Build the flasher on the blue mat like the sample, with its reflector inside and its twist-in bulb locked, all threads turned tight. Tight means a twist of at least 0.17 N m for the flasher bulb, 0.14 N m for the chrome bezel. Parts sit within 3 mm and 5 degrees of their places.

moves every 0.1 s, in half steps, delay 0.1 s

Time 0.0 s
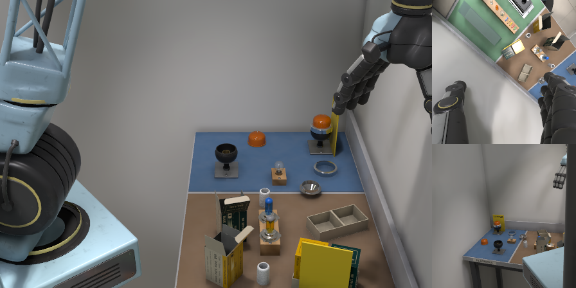C531 R571610454501600500439500579152t500408676i530590678m500590678r470590678e464500430

hold
R498502504500498500500t500503500i500497500m500497500r500497500
R494508508500494500500t500507500i500493500m500493500r500493500
R487516518500490500500t500510500i500490500m500490500r500490500
R482524527500486500500t500510499i500490499m500490499r500490499
R480530537500480500500t500509499i500490499m500490499r500490499
R476538544499474502500t500507500i500490500m500490500r500490500
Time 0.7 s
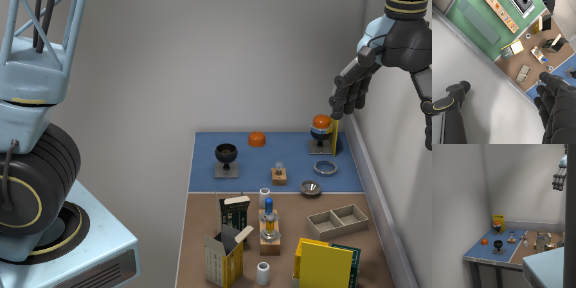C531 R569613457501600500435500576138t500418676i530579678m500579678r470579678e464500431

R474544550500472500500t500507500i500490500m500490500r500490500
R472548553500470500500t500507500i500490500m500490500r500490500
R474548554500470500500t500507500i500489500m500489500r500489500
R474548554502470501500t500508499i500489500m500489500r500489500
R476550555502470501500t500508499i500489500m500489500r500489500
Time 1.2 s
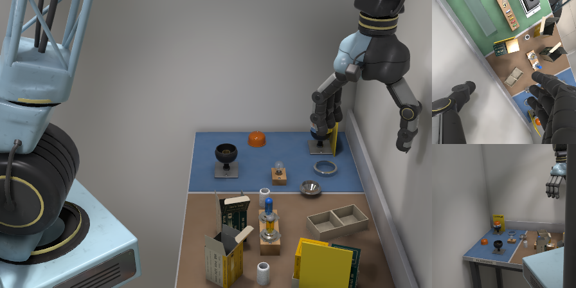C531 R563623469500600499418500558111t500429676i530563678m500563678r470563678e466501433

R477548553500468500500t500509500i500489500m500489500r500489500
R478548554500468500500t500509500i500489500m500489500r500489500
R480548555500468500500t500510500i500488500m500488500r500488500
R483548554502470501500t500510500i500489500m500489500r500489500
R484548557502470501500t500510500i500495500m500495500r500495500
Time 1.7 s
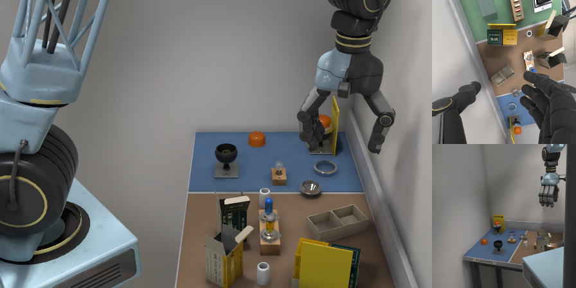C531 R557636483500600499406500533082t500441676i530546678m500546678r470546678e472503436

R485550555503470499500t500510500i500496500m500496500r500496500
R485548553501468498500t500511500
R487548554501468498500t500502500i500499500m500499500r500499500
R489548555500470500500t500502500i500497500m500497500r500497500
R492550554502470501500t500502500i500499500m500499500r500499500
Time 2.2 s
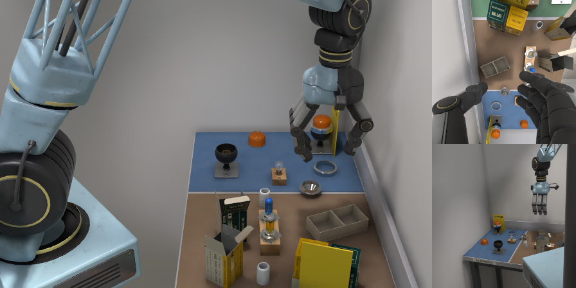C531 R554648497500600500400500507062t500454676i530539678m500539678r470539678e482508441

R492548554502470501500t500505500
R494548555500468500500t500505500
R495548556501468498500t500501500
R498548555501470498500t500503500i500498500m500498500r500498500
R499548553503470499500i500501500m500501500r500501500
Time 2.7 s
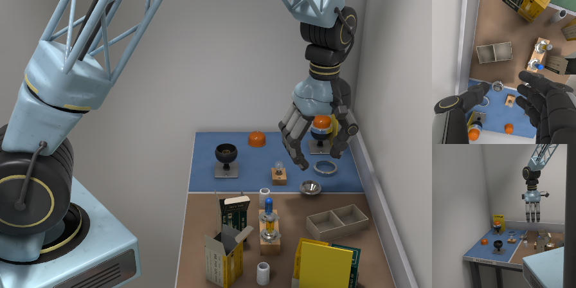C531 R552661510500600499402500480057t500457676i530538678m500538678r470538678e493515447

R500550551500470500500i500501500m500501500r500501500
R500552551500468500500i500501500m500501500r500501500
R504554546500470500500
R504554542503470499500
R509550531503474499500
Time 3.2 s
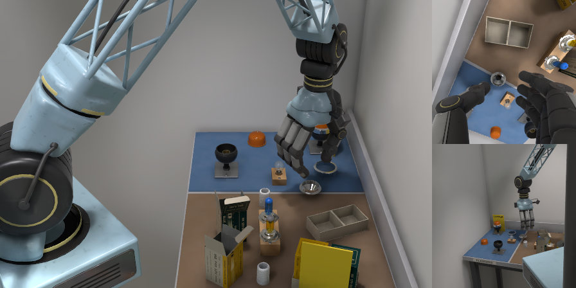C531 R552673523499600499411499455056t500459676i530538678m500538678r470538678e504525455

R507546521501478498500
R507536512500484500500
R506524505500490500500
R504512500
R501506498501498498500
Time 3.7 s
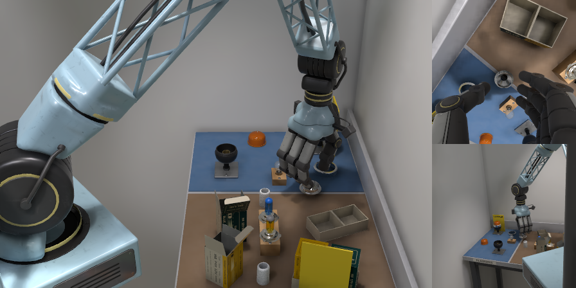C531 R554684529499600500420499440056t500459676i530538678m500538678r470538678e512533459

R500502500
hold
hold
hold
hold
R498510499
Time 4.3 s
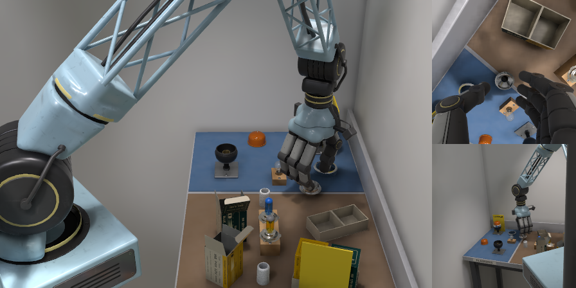C531 R554685528500600500421500439056t500459676i530538678m500538678r470538678e512533459

R498522499
R498530499
R500530500t500502500i500498500m500498500r500498500
R499526502t500506500i500495500m500495500r500495500
R499522502t500509500i500491500m500491500r500491500
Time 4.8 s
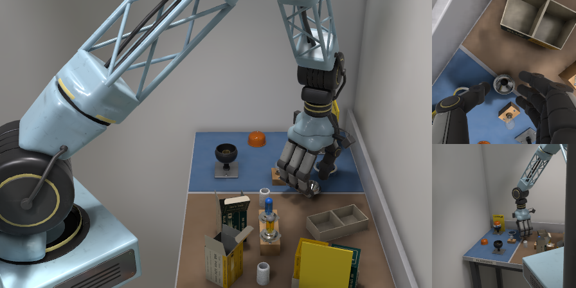C531 R554690528500600500421500439054t500460676i530537678m500537678r470537678e514536461

R500514500t500511500i500490500m500490500r500490500
Rt500512500i500489500m500489500r500489500
Rt500502499i500501500m500499500r500501500
Rt500503498i500502499m500498498r500502499
R498504499t500503498i500502499m500497498r500502499
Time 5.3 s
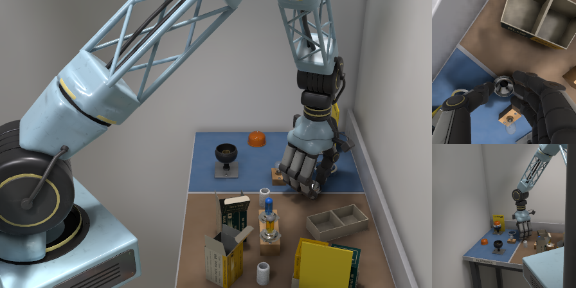C531 R554692529500600500421500439040t500468677i530528678m500531679r470527678e515537462

Rt500506498i500498499m500495499r500498499
Ri500498500r500498500
Rt500505499
R500500500
R500498500
R500496500
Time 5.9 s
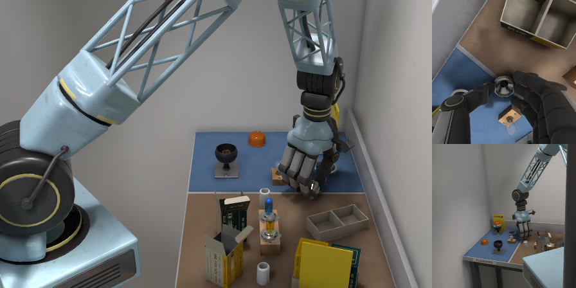C531 R554692529500600500421500439039t500469675i530527677m500531678r470527677e515537462

R501496498
R501494498
R500486500
R500476500
R497464501
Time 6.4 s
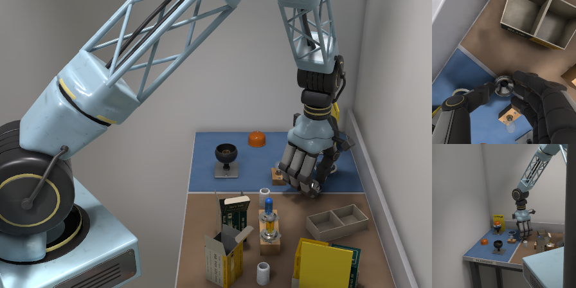C531 R554691528500600500421500439037t500470675i530527677m500531678r470527677e514536461

R492450503
R476440513
R453436524
R430446539
R410462548
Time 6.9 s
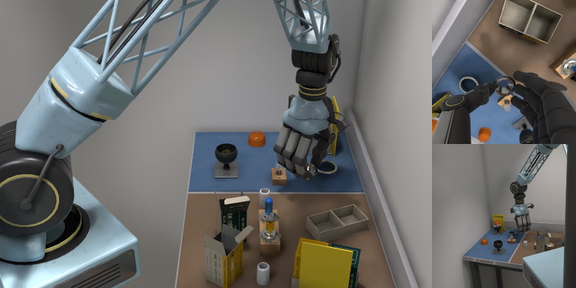C531 R550679531500600500421500439037t500470675i530527677m500531678r470527677e508529459

R401480552
R398490555
R398494555
R399494553
R405494550
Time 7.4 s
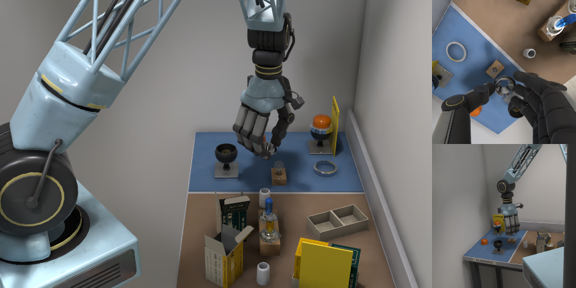C531 R526673544501600500421500439037t500470675i530527677m500531678r470527677e497523466

R414498545
R433504537
R455510525
R476510513
R489506504
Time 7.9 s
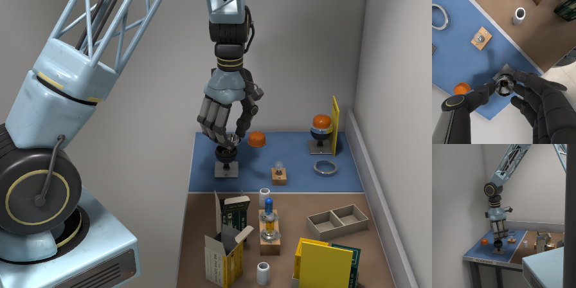C531 R506673554501600500420500439037t500470675i530527677m500531678r470527677e490521475

Rm500494499
R500500500
hold
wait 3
R497508501
R495516502
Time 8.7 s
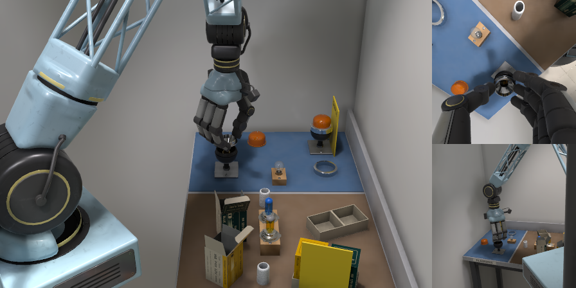C531 R505674555500600500421500439037t500470675i530527677m500530678r470527677e490522476

R496522500
R500520500
R500512500e500504509
R500504500e497500505
R498502499e496500503
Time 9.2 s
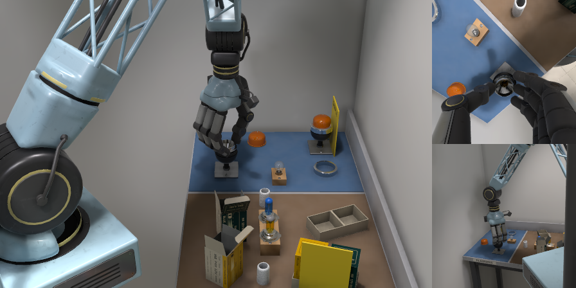C531 R505678555500600500421500439037t500470675i530527677m500530678r470527677e491524478

R498502499e499500502
R499502502e499502502
R501500503e501500503
R503502499e502502501
hold
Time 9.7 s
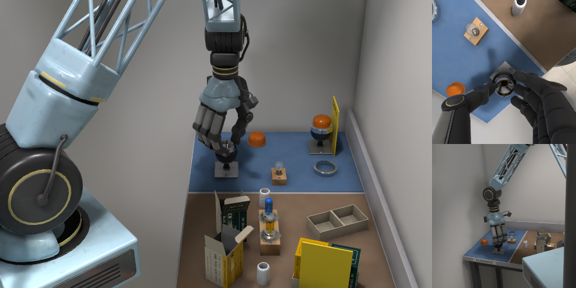C531 R504679555500600500421500439037t500470675i530527677m500530678r470527677e491524479

R499502497i500499500m500494498r500499500
R498502499
hold
hold
Rt500502500m500497500
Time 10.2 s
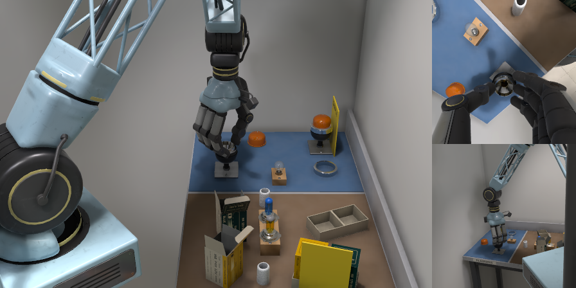C531 R504679555500600500421500439036t500470675i530526677m500530678r470526677e491524479

R500500500500502500500t500499500m500500501
Ri500501500m500501500r500501500
Rt500499500i500502500r500502500
R500502500t500499500m500501499
Rt500498500i500502500m500501500r500502500
Rt500496500i500504500m500504500r500504500
Ri500503500m500504500r500503500
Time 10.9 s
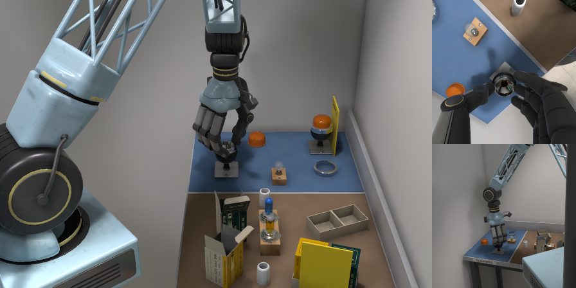C531 R504679555500600500420500440040t500468676i530528677m500532678r470528677e491524479

R500498500t500501500i500500501m500499500r500500501
R500488500t500503500m500496500
R503474499
R521464493t500501500m500501500
R545464484t500503499i500497499m500499500r500497499
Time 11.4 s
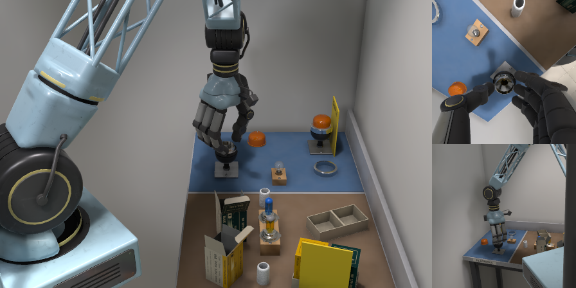C531 R505676555500600500420500440039t500468676i530529678m500531678r470529678e490523478

R572476475t500501500i500499500m500498500r500499500
R591488468t500501500i500499500m500499500r500499500
R599500466t500504500i500498500m500498500r500498500
R599508466t500500501i500501500r500501500
R584520469
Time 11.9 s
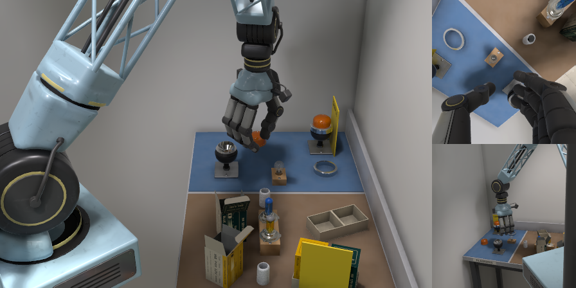C531 R524672548500600500420500440035t500471675i530527678m500529678r470527678e495523469

R568530475500500500500
R544534483t500499500
R523530493
R505520498
hold
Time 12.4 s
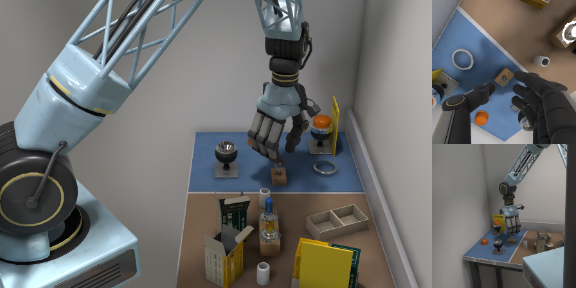C531 R537679543499600500420499440036t500470676i530529678m500529678r470529678e505529467

hold
hold
hold
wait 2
R498512499
R497524501
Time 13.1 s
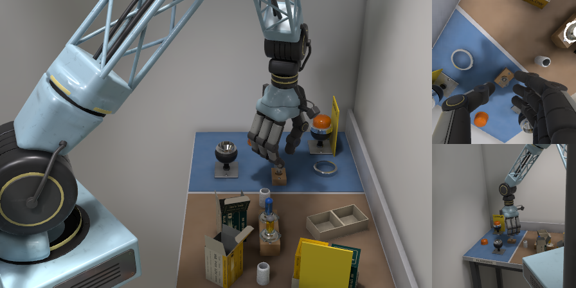C531 R537679543500600500420500440036t500469676i530529678m500529678r470529678e505529467

R497532501
R499532502t500502500i500498500m500499500r500498500
R498530499t500505500i500495500m500496500r500495500
R500526500t500509500i500491500m500492500r500491500
R500514500t500505500i500495500m500490500r500495500
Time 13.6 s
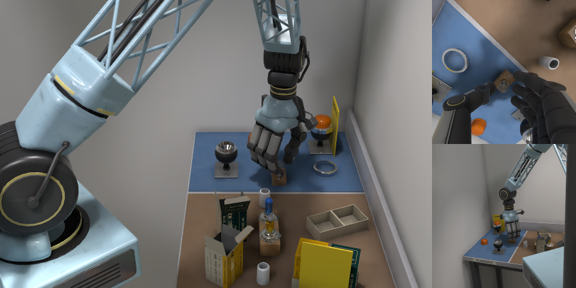C531 R536687543500600500420500440031t500472676i530526678m500526678r470526678e507533470

R500506500t500505500i500495500m500496500r500495500
Rt500501500i500499500m500501500r500499500
Rt500504499i500499500m500500499r500499500
Rt500506498i500498499m500497499r500498499
Rt500507498i500497499m500495499r500497499
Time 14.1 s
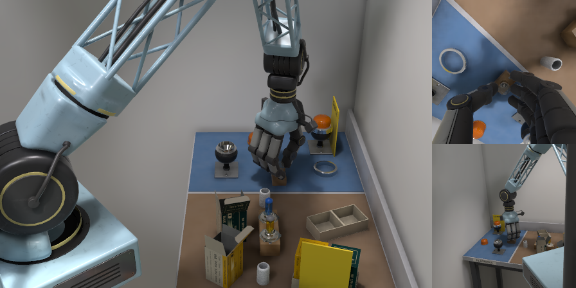C531 R536688543500600500420500440022t500477676i530520678m500523678r470520678e508534471

Rt500506498
R500492500t500506498i500497499m500493498r500497499
R500480500m500492498
R500470500
R500464500
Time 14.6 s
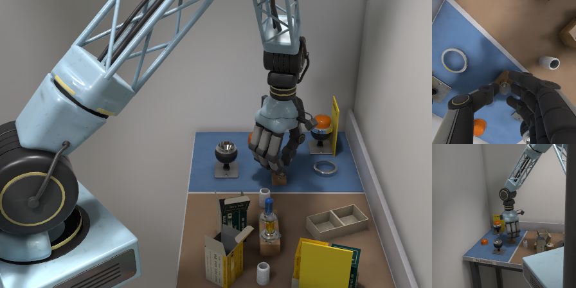C531 R536686544500600500420500440020t500480675i530517677m500523678r470517677e507533470

R492460503
R476456508e469472496
R451456519
R429454528
R414458532
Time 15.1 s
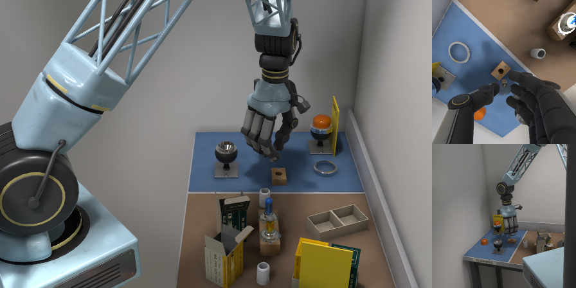C531 R530676546500600500420500440020t500480675i530516677m500523678r470516677e501527468

R406462533
R409470532
R417482529
R439496521
R460510514
